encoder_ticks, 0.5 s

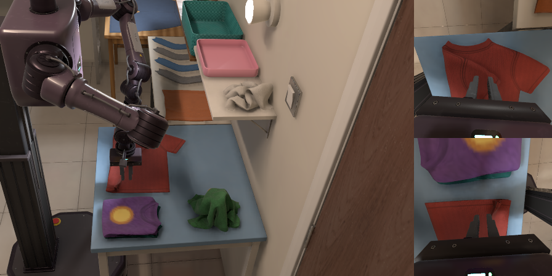R joints 72 23 -123 111 -57 -29 84, 273 -78 54, 0 0 -100, -100 0 0, 16. L joints 70 48 -119 115 -51 -34 51, 312 186 56, 8 0 -100, 99 -14 7, 20. Torso joints 830. Base. Camera 301 -1248 1203, 17 76 -63, 99 -14 9
2870,2309,654,3307,1395,1720,3007,16,2843,2597,697,3354,1468,1666,2626,20,830,0,0,2048

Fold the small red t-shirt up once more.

2905,2324,680,3212,1402,1814,2911,20,2894,2512,713,3223,1470,1750,2500,28,830,0,0,2048
